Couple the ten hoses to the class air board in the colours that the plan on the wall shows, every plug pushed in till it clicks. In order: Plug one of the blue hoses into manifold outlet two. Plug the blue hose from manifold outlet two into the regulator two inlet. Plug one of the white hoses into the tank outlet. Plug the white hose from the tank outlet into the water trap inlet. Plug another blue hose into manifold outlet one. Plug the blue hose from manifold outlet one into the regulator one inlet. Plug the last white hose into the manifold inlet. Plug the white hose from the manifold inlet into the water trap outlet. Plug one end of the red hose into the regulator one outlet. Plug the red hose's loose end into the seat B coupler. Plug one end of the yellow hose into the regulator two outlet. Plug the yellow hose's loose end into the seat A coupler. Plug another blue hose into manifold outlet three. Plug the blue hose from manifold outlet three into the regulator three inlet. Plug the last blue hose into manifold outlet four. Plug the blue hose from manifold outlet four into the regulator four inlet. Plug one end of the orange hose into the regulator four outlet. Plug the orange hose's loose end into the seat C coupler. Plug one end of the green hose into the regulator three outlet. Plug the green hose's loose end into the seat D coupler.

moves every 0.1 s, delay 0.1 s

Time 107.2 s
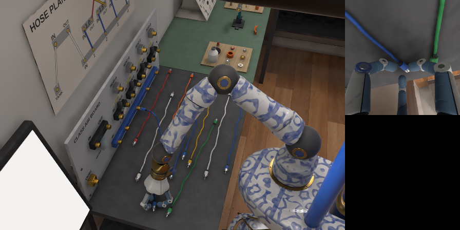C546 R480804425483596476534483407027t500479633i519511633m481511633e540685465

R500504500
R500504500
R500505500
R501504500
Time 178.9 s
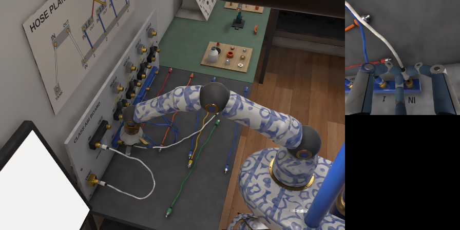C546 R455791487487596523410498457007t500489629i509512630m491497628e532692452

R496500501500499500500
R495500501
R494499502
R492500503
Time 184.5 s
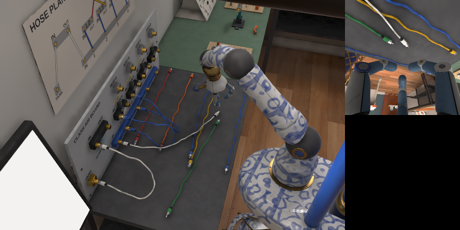C546 R554780542528596506536483592027t500479632i518511632m482510633e551674472

hold
R498511500501497500500
R497523500501494500500
R496533501500492500500
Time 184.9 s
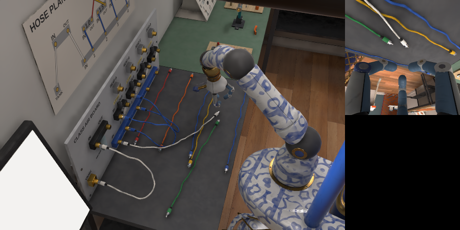C546 R553783542528596508533483593027t500479632i518511632m482510633e550676472

R496536501500492500500
R496533501500493500500
R496527501500495500500
R498515501
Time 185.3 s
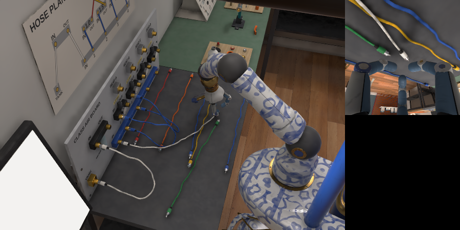C546 R552795542527596510524483596027t500479632i518511632m482510633e547682476

R500505500
hold
hold
hold
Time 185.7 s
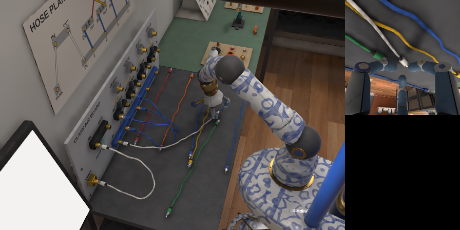C546 R551799542527596511522483596027t500479632i518511632m482510633e546684477

R500502500
R499504500
R499506500
R500506500
R500505500
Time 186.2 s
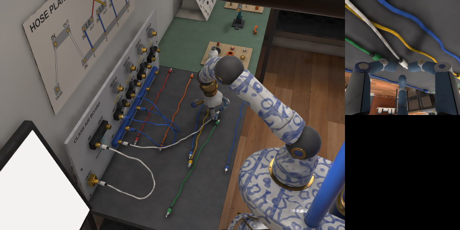C546 R551801542527596511522483596027t500479632i518511632m482510633e546686478

R500505500
R500505500
R500505500
R500504500
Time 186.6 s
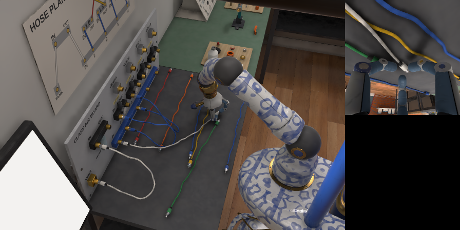C546 R551803542527596511522483596027t500479632i518511632m482510633e545687478

R500504500
R500504500
R500505500
R500505500
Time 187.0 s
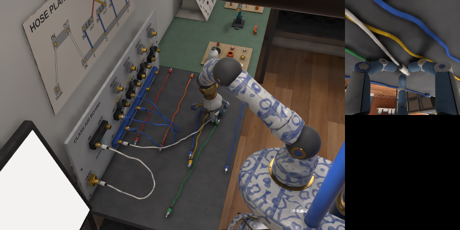C546 R551805542527596511522483596027t500479632i518511632m482510633e545688479

R500499500
Rt500499502
hold
R500500500
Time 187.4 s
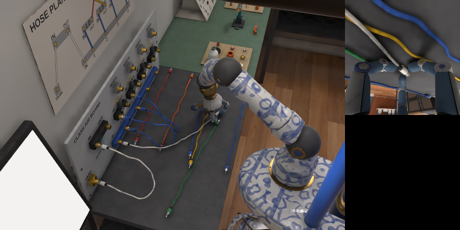C546 R551805542527596511522483596027t500479632i518511632m482510633e545688479

hold
hold
hold
R500501500t500505500i497497501m505497500
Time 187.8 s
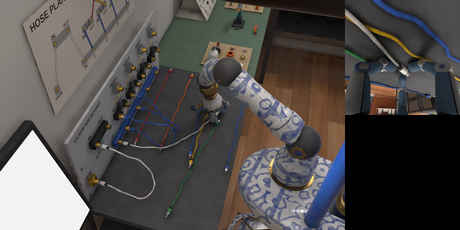C546 R551805542527596511522483596027t500479633i518511632m482510633e545688479

R501502500501500501500
R501502500i496497500
R501502500t500503501i495498500m505497500
Rt500503501i495498500m505497500
